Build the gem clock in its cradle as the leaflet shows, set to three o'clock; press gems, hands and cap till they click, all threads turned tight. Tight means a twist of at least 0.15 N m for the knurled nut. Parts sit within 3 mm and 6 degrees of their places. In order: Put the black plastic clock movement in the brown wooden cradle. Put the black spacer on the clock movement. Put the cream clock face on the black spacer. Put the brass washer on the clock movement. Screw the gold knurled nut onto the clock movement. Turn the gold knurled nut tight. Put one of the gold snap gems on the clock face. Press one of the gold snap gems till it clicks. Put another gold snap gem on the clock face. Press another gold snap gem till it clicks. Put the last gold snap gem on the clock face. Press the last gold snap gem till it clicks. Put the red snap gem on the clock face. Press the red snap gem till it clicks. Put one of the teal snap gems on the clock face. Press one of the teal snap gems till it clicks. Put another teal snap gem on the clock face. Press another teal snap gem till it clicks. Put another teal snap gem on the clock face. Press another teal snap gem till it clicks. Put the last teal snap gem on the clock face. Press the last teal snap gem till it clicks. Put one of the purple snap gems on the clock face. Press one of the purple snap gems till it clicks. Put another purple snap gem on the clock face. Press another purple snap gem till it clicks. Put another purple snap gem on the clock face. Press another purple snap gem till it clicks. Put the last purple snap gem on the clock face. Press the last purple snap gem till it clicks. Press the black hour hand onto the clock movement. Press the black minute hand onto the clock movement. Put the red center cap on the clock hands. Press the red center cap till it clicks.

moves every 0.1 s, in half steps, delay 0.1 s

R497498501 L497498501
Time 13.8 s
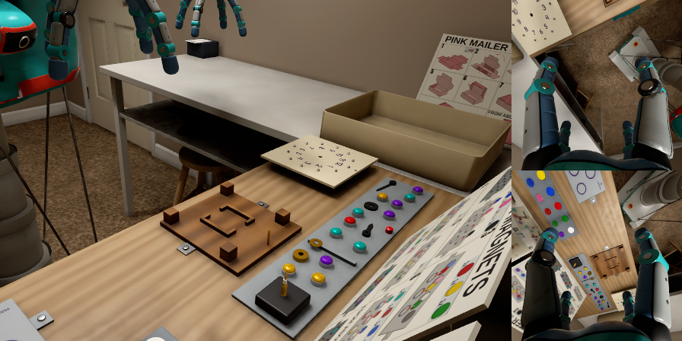C527 R461522355501600500532500595126t500427623i572500623m500572623r428500623e401486317 L476531469499600500469499405126t500573623i573500623m500427623r427500623e458487538

R497502501 L497502501
R499512502e501516498 L499512502e506530499
R500526500e503532499 L500526500e508552498
R500542500e502544497 L500542500e509564497
R498546499e501546496 L500546500e508562498
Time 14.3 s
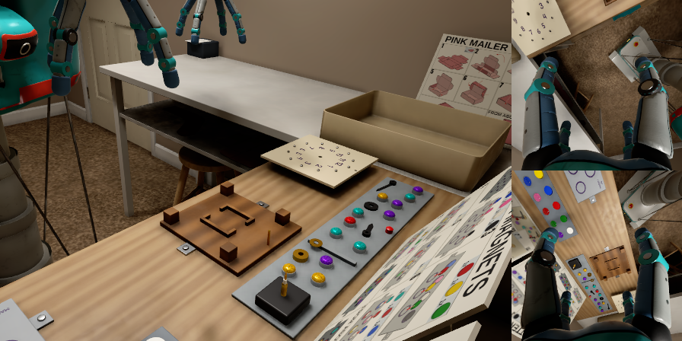C527 R461528355500600500532500595126t500427623i572500623m500572623r428500623e402492316 L477537469499600500469499405126t500573623i573500623m500427623r427500623e459497538

R497544501e502546497 L497544501e506558499
R497542501e504546498 L497542501e506558499
R499542502e504548498 L499542502e507558497
R499542502e505548496 L499544502e507558497
R497534501e502540497 L497534501e506548499
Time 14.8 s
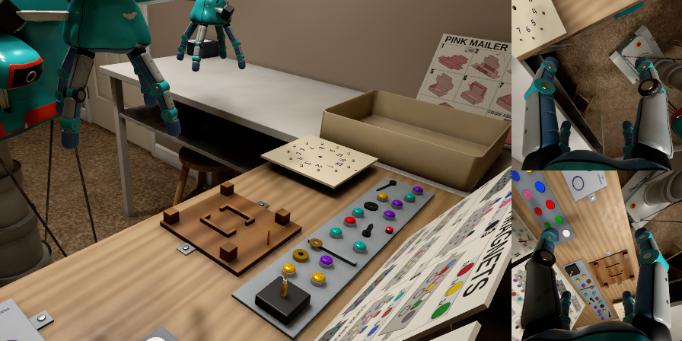C527 R461541355500600500532500595126t500427623i572500623m500572623r428500623e403505315 L477550469499600500469499405126t500573623i573500623m500427623r427500623e461513538

R497534501e502538497 L497532501e507546497
R497534501e504540498 L497534501e507548497
R500536500e504542498 L498540499e506550499
R498538499e505546496 L499538502e507554497
R497532501e505544496 L499530502e508554496
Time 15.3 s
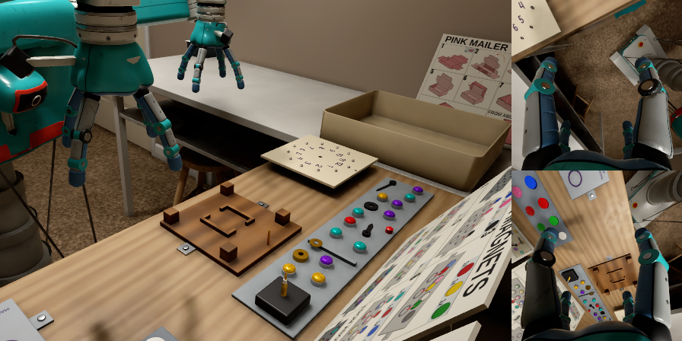C527 R461551355500600500532500595126t500427623i572500623m500572623r428500623e403513315 L476560469499600500469499405126t500573623i573500623m500427623r427500623e462523537

R496518502e504532498 L497518501e508542496
Le504520498
R497496501
hold
hold
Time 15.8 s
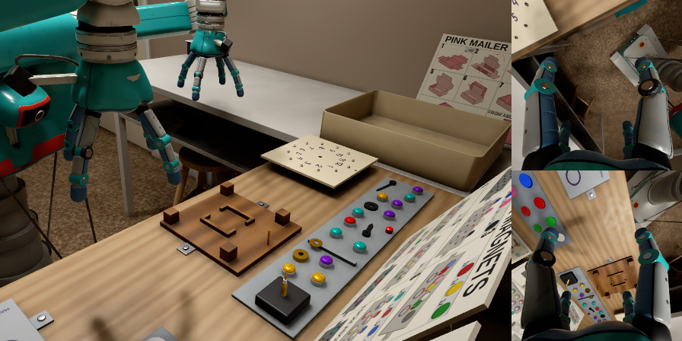C527 R461554355501600500532500595126t500427623i572500623m500572623r428500623e404520314 L476563469499600500469499405126t500573623i573500623m500427623r427500623e464531536

hold
B500500501
B500500506
B500500515
B499500527
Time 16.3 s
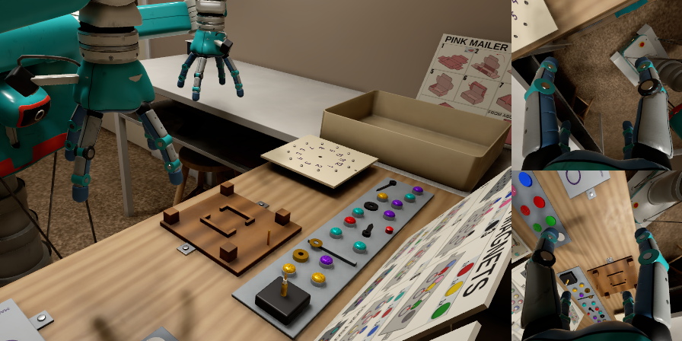C527 R462554355500600500531500595126t500427623i572500623m500572623r428500623e404520314 L476563469499600500470499405126t500573623i573500623m500427623r427500623e463531537

R498496503 B499501537
L498496503 B499502545
R502500501 B499504553
R502500501 L499500502 B498505561
B498508566
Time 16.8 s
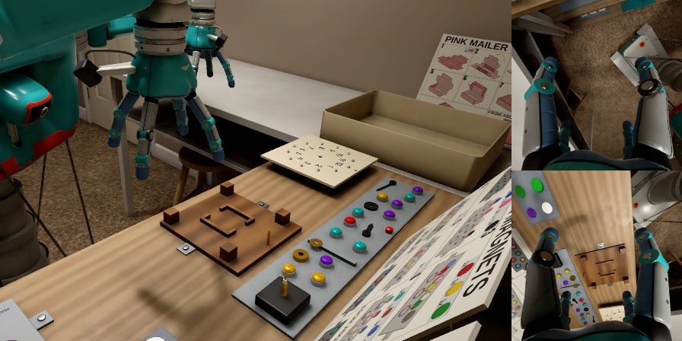C527 R473554372501600500515500599126t500427623i572500623m500572623r428500623e421520321 L469563487499600500486499401126t500573623i573500623m500427623r427500623e447531549

R499496502 B498510572
B499512576
R499498502 L499498502 B500515580
B500518579
B499521574
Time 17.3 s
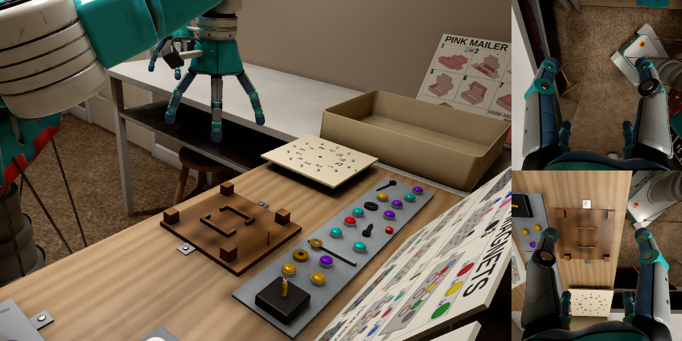C527 R487554404501600500487500599126t500427623i572500623m500572623r428500623e450520340 L450563513499600499514499401126t500573623i573500623m500427623r427500623e413531567

B499524571
B499526570
B499529564
B499532557
B499534549
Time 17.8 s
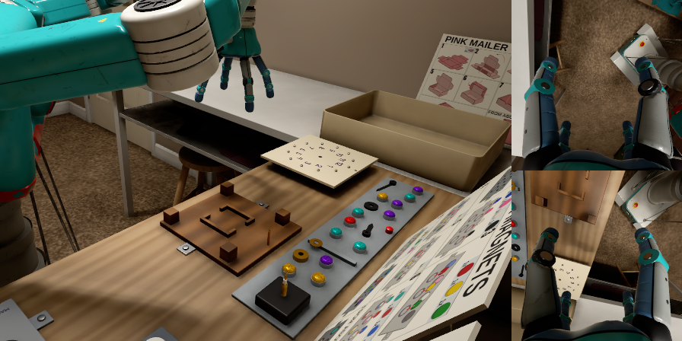C527 R492554441500600500458500591126t500427623i572500623m500572623r428500623e479520372 L425563534500600499543499410126t500573623i573500623m500427623r427500623e369531574

B499537539
B498539530
L500496500 B498541521
L499496497 B497542517
R496496499 L498496499
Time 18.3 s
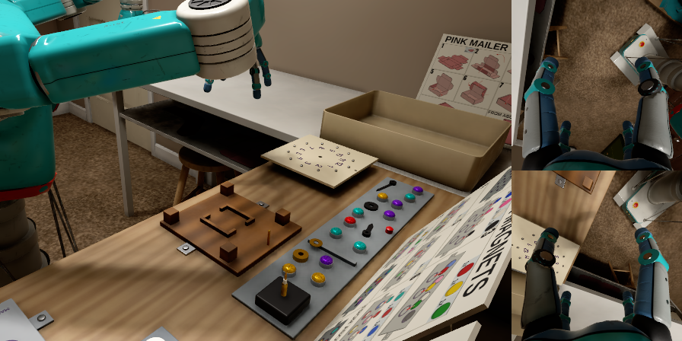C527 R492554456500600500447500585126t500427623i572500623m500572623r428500623e487520386 L414563540500600499554499416126t500573623i573500623m500427623r427500623e354531574

hold
hold
R498498499
hold
hold
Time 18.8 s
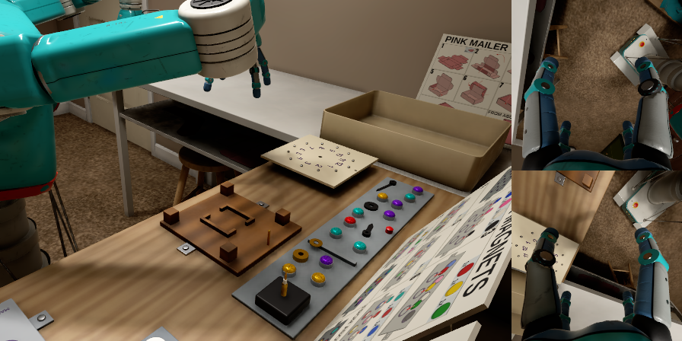C527 R493554456500600500448500585126t500427623i572500623m500572623r428500623e487520386 L415563540500600499553499416126t500573623i573500623m500427623r427500623e354531574

hold
B500500500
B506500500
B517500507
B530500506
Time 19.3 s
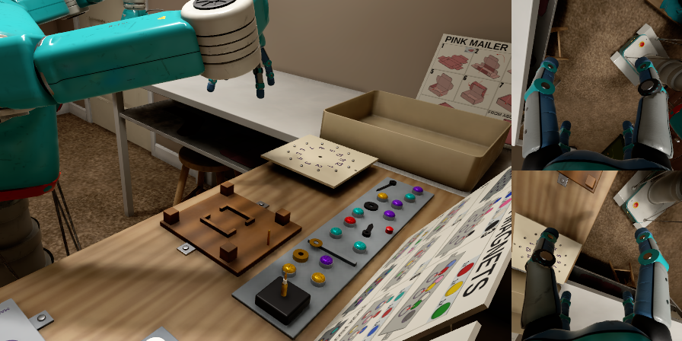C527 R495554458500600501447499585126t500427623i572500623m500572623r428500623e489520386 L416563541500600500554500416126t500573623i573500623m500427623r427500623e357531575

B542500487
B550499486
B553499486
B550498488
B542498489
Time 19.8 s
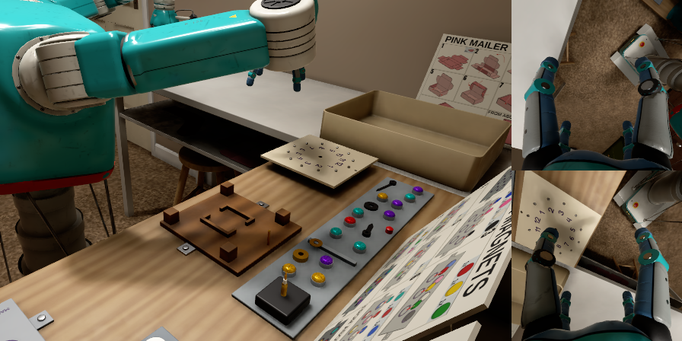C527 R516555474500600500446500584126t500427623i572500623m500572623r428500623e510520402 L437563557500600499555499416126t500573623i573500623m500427623r427500623e373531587

B531497493
B516497495
B505497495
B502497492
B503496484
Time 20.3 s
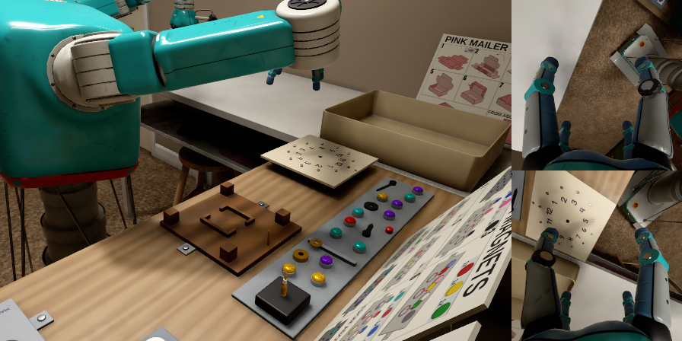C527 R525554476501600500448500586126t500427623i572500623m500572623r428500623e520520406 L448563561500600499552499415126t500573623i573500623m500427623r427500623e389531595

B503496475
R499498497 L501498498 B503495468
R498496496 B505494461
B506492456
L504500498 B507491452
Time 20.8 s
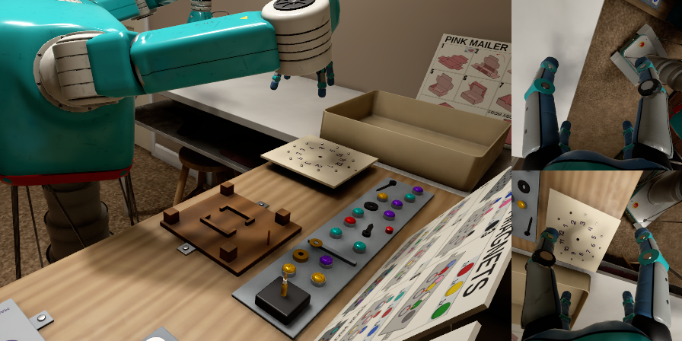C527 R529554461501600500460500591126t500427623i572500623m500572623r428500623e515520395 L463563556500600499541499409126t500573623i573500623m500427623r427500623e405531597

B508489447
R497496498 B509486444
R499498497 B511484438
B512482437
L501496498 B513479441
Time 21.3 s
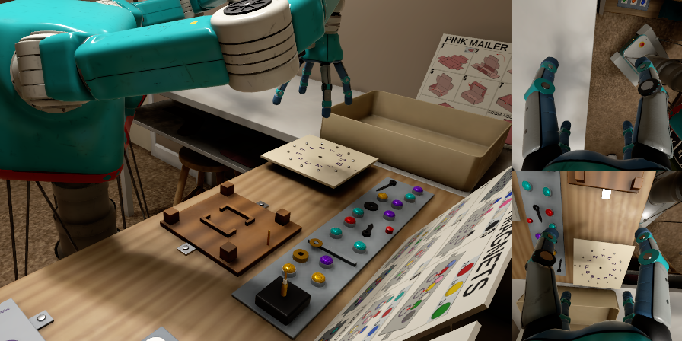C527 R530554430501600500485500599126t500427623i572500623m500572623r428500623e500520371 L491563539499600499516499401126t500573623i573500623m500427623r427500623e444531595

B513477442
B513474442
B513471441
B513469442
B512466443
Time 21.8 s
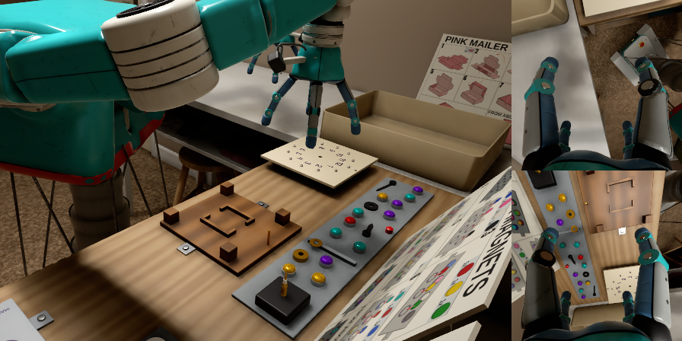C527 R523554397501600500515500599126t500427623i572500623m500572623r428500623e477520349 L519563511499600499486499401126t500573623i573500623m500427623r427500623e491531578

B511463444
B511461447
B510458451
B509455455
L497498501 B509453459
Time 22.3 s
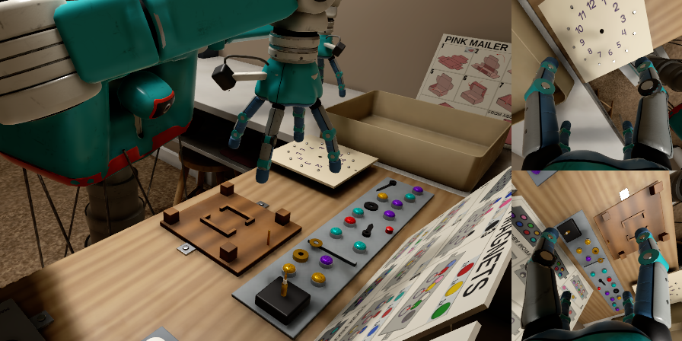C527 R508554365501600500545500590126t500427623i572500623m500572623r428500623e446520333 L539563476499600500457499410126t500573623i573500623m500427623r427500623e536531545

B507450465
B506448471
B504446478
B503444485
B502443492
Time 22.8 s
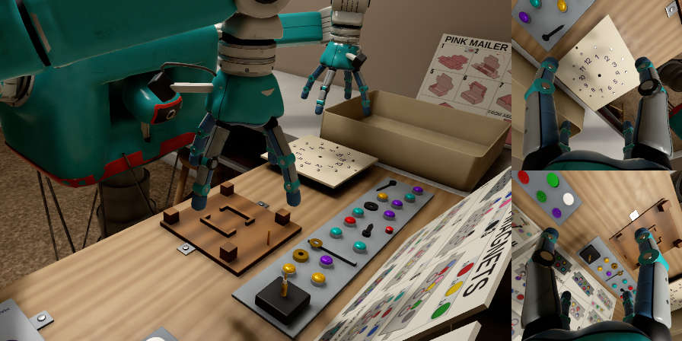C527 R497554350500600500559500581126t500427623i572500623m500572623r428500623e431520329 L546563454499600500442499419126t500573623i573500623m500427623r427500623e553531525

B500441500
R499496502 L498496503 B498440508
B496439513
R499496504
hold
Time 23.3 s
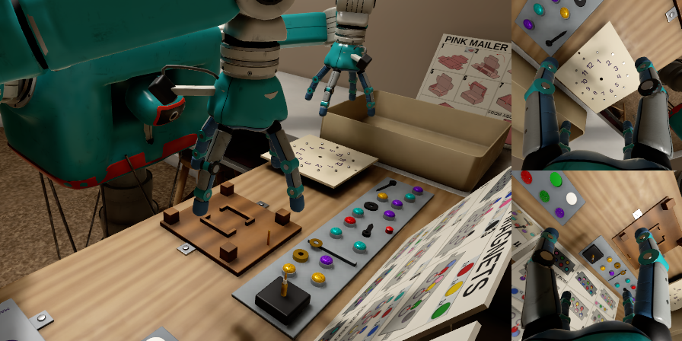C527 R500554351501600500557500582126t500427623i572500623m500572623r428500623e432520328 L547563455499600500443500418126t500573623i573500623m500427623r427500623e556531522

R496498495
hold
hold
hold
L497496505
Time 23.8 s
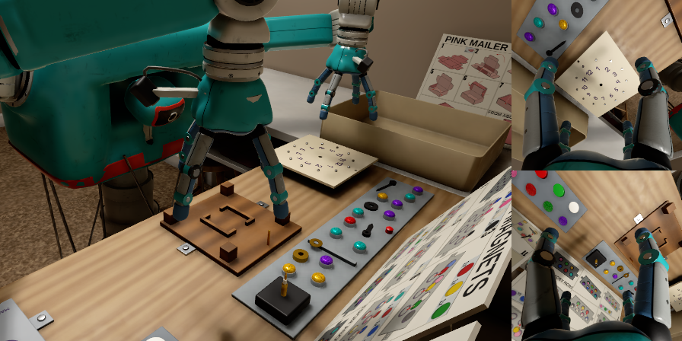C527 R496555347500600500561500579126t500427623i572500623m500572623r428500623e426520328 L547563450499600500440500420126t500573623i573500623m500427623r427500623e558531517

R498496503
hold
R498498499 B500500502
B504499512
B507499499
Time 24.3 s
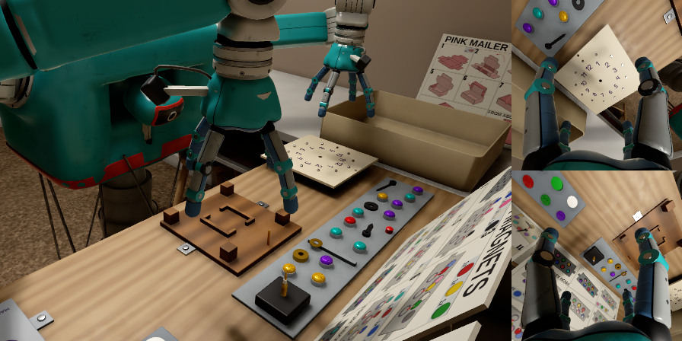C527 R500554350501600500558500582126t500427623i572500623m500572623r428500623e430520328 L547563454499600500443500418126t500573623i573500623m500427623r427500623e556531521

B506500486
hold
hold
hold
hold
